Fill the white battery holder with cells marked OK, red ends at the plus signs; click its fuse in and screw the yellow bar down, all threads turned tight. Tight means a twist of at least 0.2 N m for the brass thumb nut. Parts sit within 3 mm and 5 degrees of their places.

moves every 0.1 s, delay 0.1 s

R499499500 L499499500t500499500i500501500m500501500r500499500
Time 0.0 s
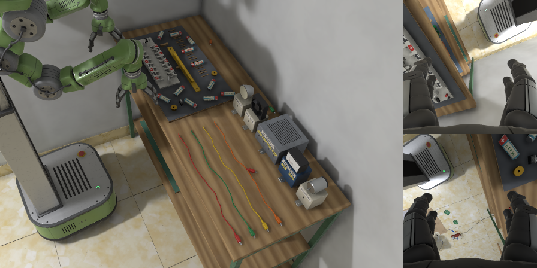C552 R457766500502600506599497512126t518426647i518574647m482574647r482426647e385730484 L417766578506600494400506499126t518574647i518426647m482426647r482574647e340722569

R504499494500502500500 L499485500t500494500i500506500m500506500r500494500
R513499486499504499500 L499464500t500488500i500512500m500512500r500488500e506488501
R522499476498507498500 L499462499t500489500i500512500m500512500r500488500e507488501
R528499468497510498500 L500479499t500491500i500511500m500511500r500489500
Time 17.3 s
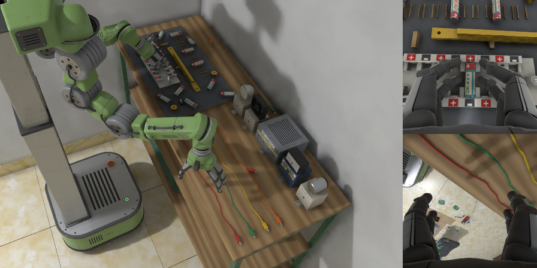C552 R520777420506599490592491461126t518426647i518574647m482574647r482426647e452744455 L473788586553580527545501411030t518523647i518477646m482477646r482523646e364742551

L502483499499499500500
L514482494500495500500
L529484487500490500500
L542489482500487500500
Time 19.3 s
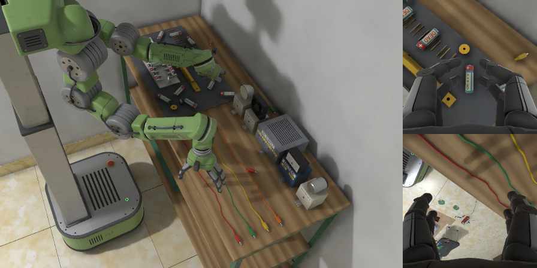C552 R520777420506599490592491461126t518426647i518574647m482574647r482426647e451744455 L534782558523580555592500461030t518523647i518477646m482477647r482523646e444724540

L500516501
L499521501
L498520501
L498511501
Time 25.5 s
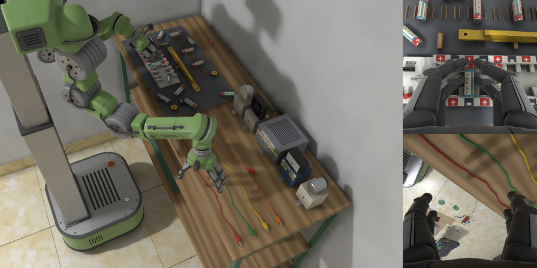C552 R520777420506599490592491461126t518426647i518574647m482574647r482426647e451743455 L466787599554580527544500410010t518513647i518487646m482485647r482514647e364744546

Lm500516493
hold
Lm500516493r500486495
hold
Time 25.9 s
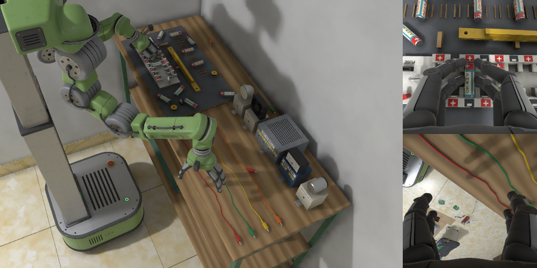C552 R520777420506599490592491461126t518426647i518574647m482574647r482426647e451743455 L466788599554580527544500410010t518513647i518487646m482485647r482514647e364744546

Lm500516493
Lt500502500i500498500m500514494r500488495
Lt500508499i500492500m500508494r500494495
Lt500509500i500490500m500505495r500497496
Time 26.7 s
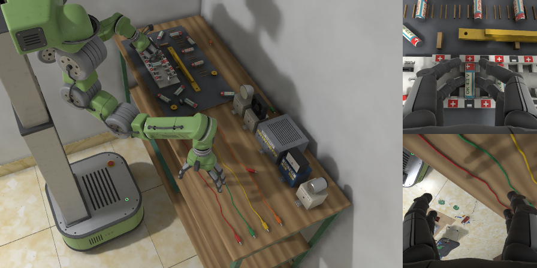C552 R521777420506599490592491461126t518426647i518574647m482574647r482426647e451743455 L466788599554580527544500410029t518522647i518477646m482485643r482516644e365744546

Lm500498501r500502501
Lm500497502r500503502
Lm500494503r500505502
L500498500r500505502
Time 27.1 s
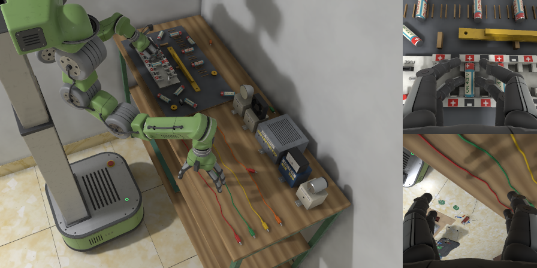C552 R520777420506599490592491461126t518426647i518574647m482574647r482426647e451743455 L466788599554580527544500410030t518523647i518477646m482482644r482519645e364744546

L499496500m500496502e501504501
Re500500500 L499493500e502506501
Re500498500 L499488500e502506501
L501482500m500499500
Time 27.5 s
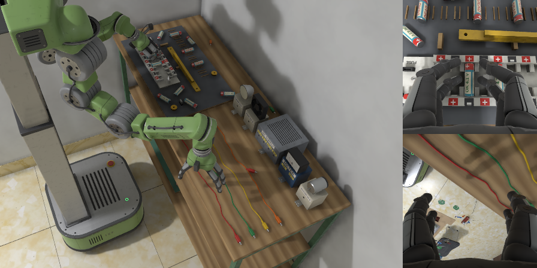C552 R520777420506599490592491461126t518426647i518574647m482574647r482426647e452744455 L466786599554580527544500410030t518523647i518477646m482478647r482523646e365745546

L512482492500502500500
L526484484500504499500
L538489476500505499500
L544495473501506498500
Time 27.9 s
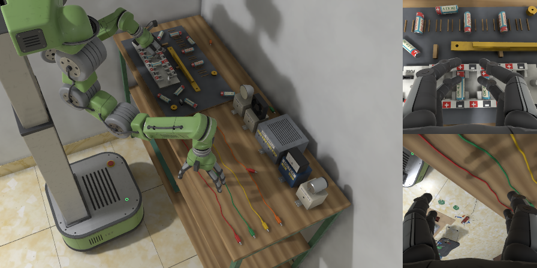C552 R520777420506599490592491461126t518426647i518574647m482574647r482426647e451743455 L473780595555579525541500409030t518523647i518477646m482477647r482523646e368746549

L546499471501507498500
L545500471500507498500
L545499471500507498500
L546499471500507497500
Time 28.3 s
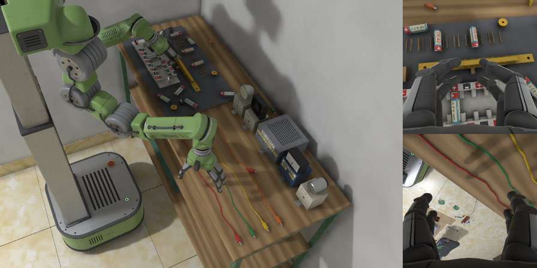C552 R521777420506599490592491461126t518426647i518574647m482574647r482426647e451743455 L492779582559578521533500406030t518523647i518477646m482477647r482523646e380747554

L546499471500508497500
L546499471500508497500
L546499472500507498500
L546500471500507498500
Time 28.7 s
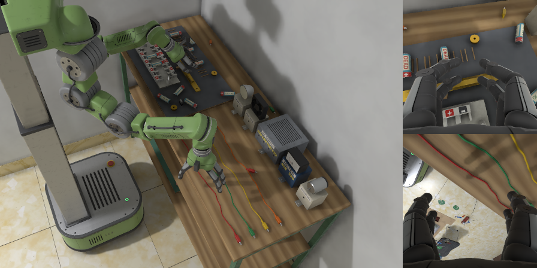C552 R520777420506599490592491461126t518426647i518574647m482574647r482426647e451743455 L509779571563576516524500403030t518523647i518477646m482477647r482523646e395747555

L545500472500507497500
L545500472500507497500
L545499472500507497500
L545499472500508497500
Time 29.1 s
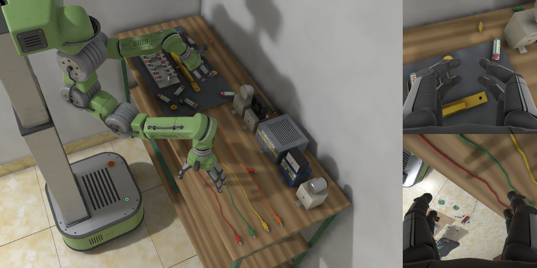C552 R521777420506599490592491461126t518426647i518574647m482574647r482426647e451743455 L531779556566575510514500401030t518523647i518477646m482477647r482523646e411745554

L545500472500508497500
L544501474500507498500
L534504479500505498500
L521508487500504498500
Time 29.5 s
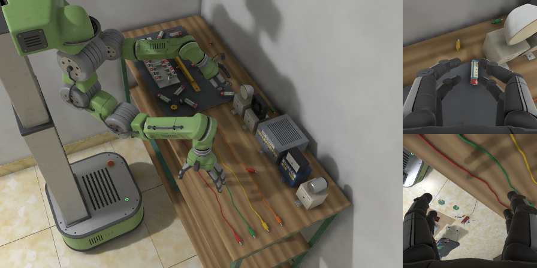C552 R521777420506599490592491461126t518426647i518574647m482574647r482426647e451743455 L547779545568573504505500400030t518523647i518477646m482477647r482523646e427739550

L508508495
hold
hold
L499499501
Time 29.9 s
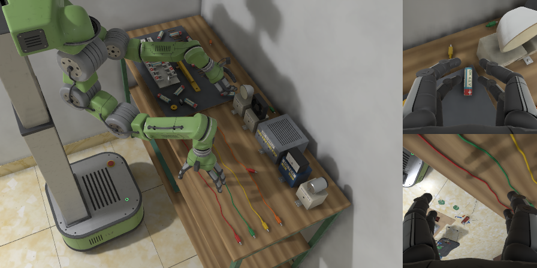C552 R520777420506599490592491461126t518426647i518574647m482574647r482426647e451743455 L553782542569572502502501400030t518523647i518477646m482477647r482523646e432737549

hold
L499501501e502493500
L499507502e501494501
Re500498500 L499514503e502500502
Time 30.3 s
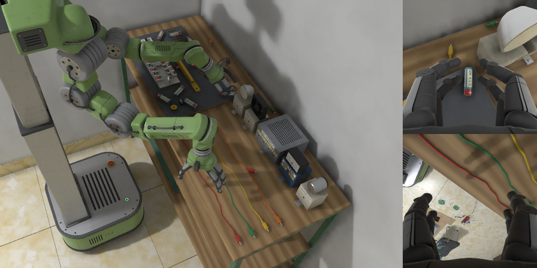C552 R520777420506599490592491461126t518426647i518574647m482574647r482426647e451743455 L553782542569572501502500400030t518523647i518477646m482477647r482523646e433737549

L499520503
L499518502
L499512501
hold
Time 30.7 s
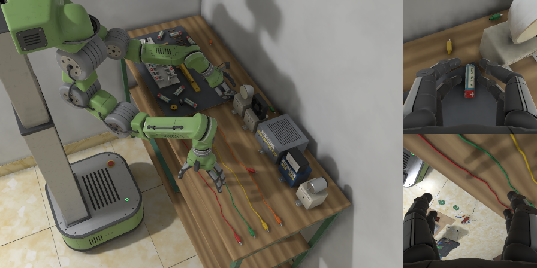C552 R520777420506599490592491461126t518426647i518574647m482574647r482426647e451742455 L553790543569572501502500400030t518523647i518477646m482477647r482523646e433737549

hold
hold
L497500500t500495500i500505500m500505500r500496500
Li500510500
L497500500t500495500i500505500m500505500r500496500
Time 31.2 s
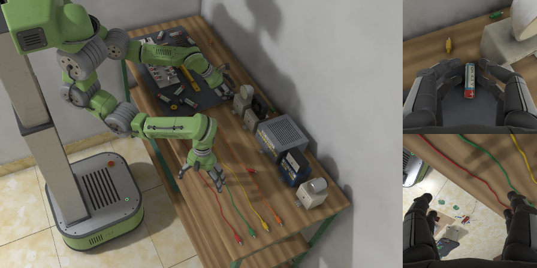C552 R520777420506599490592491461126t518426647i518574647m482574647r482426647e451742455 L553790542570572501502500400026t518521647i518479647m482479647r482522646e433738549

Lt500495500i500505500m500505500r500495500
Lt500495500i500503500m500505500r500495500
Lr500495500
Lm500503500r500494500
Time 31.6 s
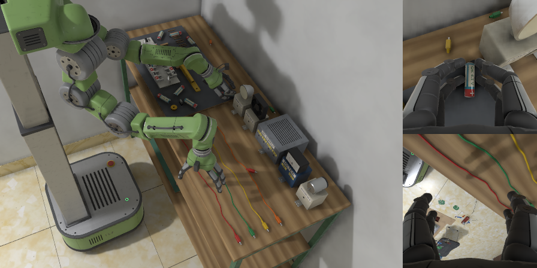C552 R520777420506599490592491461126t518426647i518574647m482574647r482426647e451742455 L553790542570572501502500400014t518515647i518485647m482484647r482519647e433738549

Lt500497499i500504499m500504499r500494498
Lt500500499i500501500m500501500r500494499
Lt500501500m500501500r500494499
Lr500494499
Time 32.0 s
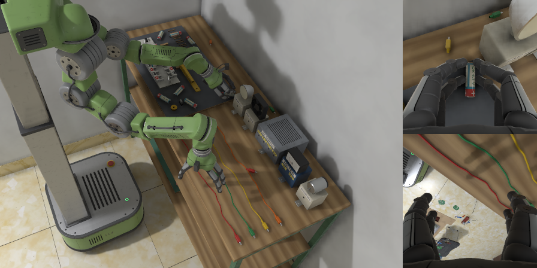C552 R520777420506599490592491461126t518426647i518574647m482574647r482426647e451742455 L553790542570572501502500400009t518512646i518488646m482486647r482518647e433738549

Lt500500501m500502500r500493499
L499498501i500499500m500502499r500493498
L499490501m500503499r500492498
L498479502
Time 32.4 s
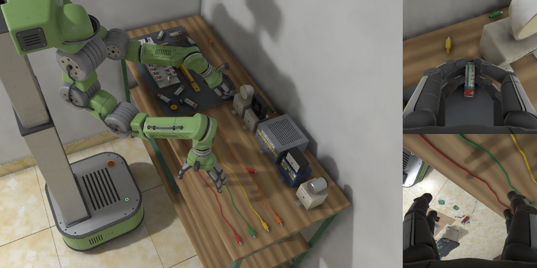C552 R520777420506599490592491461126t518426647i518574647m482574647r482426647e451742455 L553790542569572501502500400010t518513647i518487646m482485647r482516647e433738549

L493466502499499499500r500493498
L485463504498498500500m500505498
L468472509497495500500m500506498
L453485515495492499500m500507498
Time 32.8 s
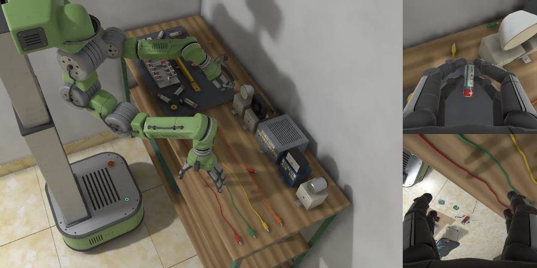C552 R521777420506599490592491461126t518426647i518574647m482574647r482426647e451742455 L549778544569572501504498400011t518513647i518486646m482483648r482514647e429737550

L444496518494490499500
L444498518494489499500m500508497
L444500517494489499500r500493497
L443500517494489499500m500509497
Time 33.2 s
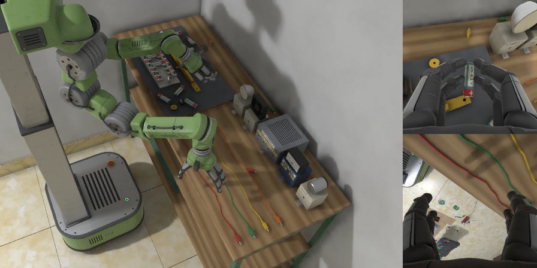C552 R520777420506599490592491461126t518426647i518574647m482574647r482426647e451742455 L527775551570571505517490402011t518513647i518486646m482484647r482514647e410744552

L442500517494490499500
L442500517494490499500m500509497
L443501518494489498500m500510497
L443501518494489498500
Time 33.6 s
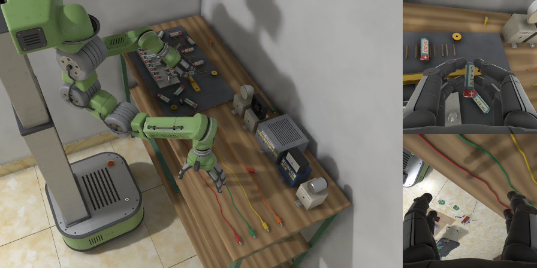C552 R521777420506599490592491461126t518426647i518574647m482574647r482426647e451742455 L507776558570571508529482406011t518513647i518486646m482484647r482514647e388748554

L445505517494490498500r500492497
L450510515495491498500m500510496
L466515510497493498500
L482517505m500511496r500491497
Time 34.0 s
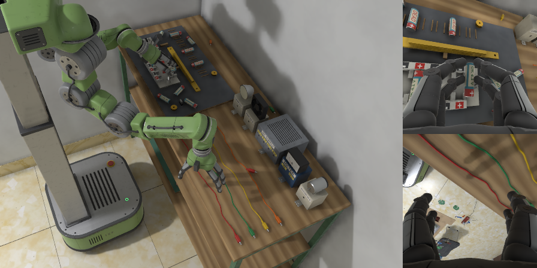C552 R520777420506599490592491461126t518426647i518574647m482574647r482426647e451742455 L484778566571569513542473413011t518513647i518486646m482485647r482515647e366748554

L494512502
Lr500490496
Lm500511496
hold
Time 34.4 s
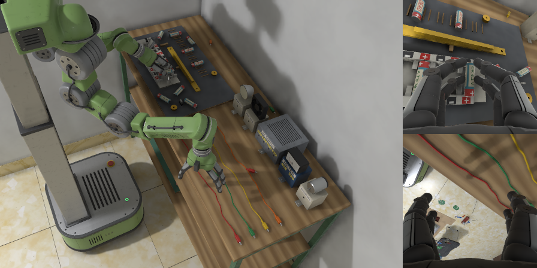C552 R521777420506599490592491461126t518426647i518574647m482574647r482426647e451742455 L482782566571569514543473414011t518513647i518486646m482485647r482515647e361748553

L498500500e500494500
L499506501500498500500m500512496r500489496
L499511502
L499510501500498500500m500512495
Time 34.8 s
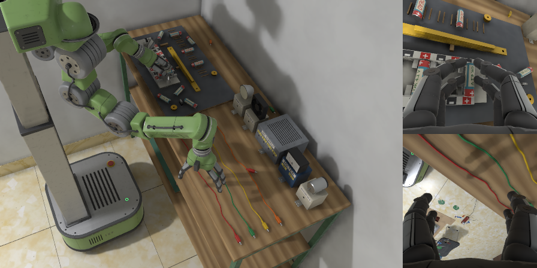C552 R520777420506599490592491461126t518426647i518574647m482574647r482426647e451742455 L482784567571569515545473415011t518513647i518486646m482485647r482515647e361747553

hold
L498501499
Lm500512495r500488496
L497501500m500513495
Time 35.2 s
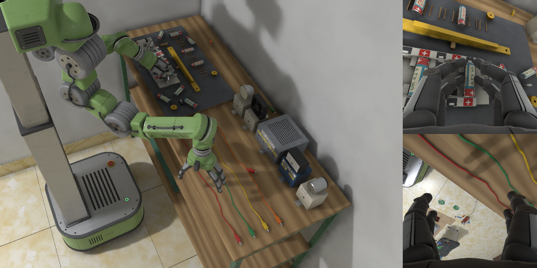C552 R521777420506599490592491461126t518426647i518574647m482574647r482426647e451742455 L482786567570569516546473415011t518513647i518486646m482485647r482515647e361748553

L498503500r500488495
L499504500r500487495
L499503500
L499502501
